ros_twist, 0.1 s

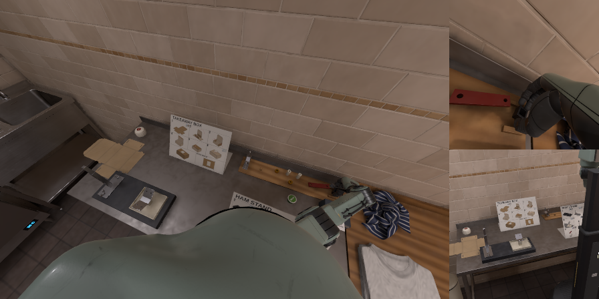R 678 -440 40, 3 -4 -100, 97 -25 4, 30, tips 20 29 149, 30 80 150, 8 77 150, -13 48 80. Base. Head 24 53. Camera 97 30 898, 55 24 -80, 41 -91 0

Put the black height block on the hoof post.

twist: {linear: {x: 0.000, y: 0.000, z: 0.000}, angular: {x: 0.00, y: 0.00, z: 0.00}}
gripper: {position: 0.022}
thumb: {thumb_x: 0.001, thumb_y: 0.017, thumb_z: 0.000}
index: {index_x: 0.000, index_y: -0.013, index_z: 0.000}
middle: {middle_x: 0.000, middle_y: -0.016, middle_z: 0.000}
ring: {ring_x: 0.000, ring_y: 0.000, ring_z: 0.000}
cmd_vel: {linear: {x: 0.000, y: 0.000}, angular: {z: 0.00}}
head: {pan: 0.00, tilt: 0.00}
